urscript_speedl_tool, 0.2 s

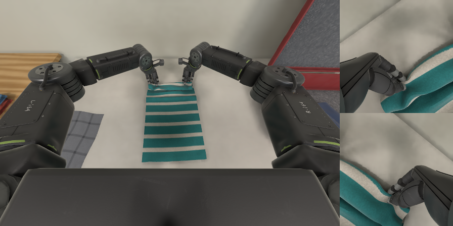R 84 506 495, -16 92 -37, -6 37 93, 2, tips 13 28 106, 21 42 105, 3 44 107, -11 39 102, -24 40 92. L -77 506 483, 19 92 -35, 5 -36 -93, 0, tips 14 -28 105, 22 -40 105, 3 -42 106, -11 -39 102, -23 -40 92. Base. Head 0 60. Camera 1285, 0 87 50, 100 0 0

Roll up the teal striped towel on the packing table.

speedl(in_tool([0.001, 0.015, -0.020, -0.08, 0.01, 0.02]), a=5) # right
rq_move(255) # right
set_thumb([0.000, 0.000, 0.000]) # right
set_index([0.000, 0.000, 0.000]) # right
set_middle([0.000, 0.000, 0.000]) # right
set_ring([0.000, 0.000, 0.000]) # right
set_little([0.000, 0.000, 0.000]) # right
speedl(in_tool([0.008, -0.030, -0.025, 0.08, -0.06, 0.08]), a=5) # left
rq_move(254) # left
set_thumb([0.000, 0.000, 0.000]) # left
set_index([0.000, 0.000, 0.000]) # left
set_middle([0.000, 0.000, 0.000]) # left
set_ring([0.000, 0.000, 0.000]) # left
set_little([0.000, 0.000, 0.000]) # left
set_base([0.000, 0.000, 0.00])
set_head([0.00, 0.00])
